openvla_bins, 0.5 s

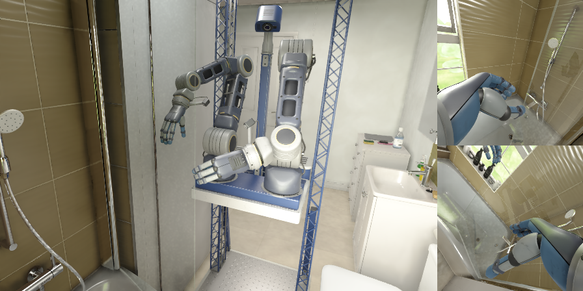R -151 -27 969, -3 96 29, -40 26 -88, 81, tips 13 -10 103, 18 89 104, 3 90 105, -11 90 102. L -40 64 692, -71 34 61, 60 -16 78, 33, tips 13 -16 104, 18 -62 105, 4 -62 105, -10 -63 102. Camera 1422, 3 -96 -29

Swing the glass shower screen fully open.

128 128 128 128 128 128 255 128 128 128 128 128 128 128 128 128 128 128 128 104 121 150 128 128 128 57 128 124 128 128 135 128 128 135 128 128 136 128
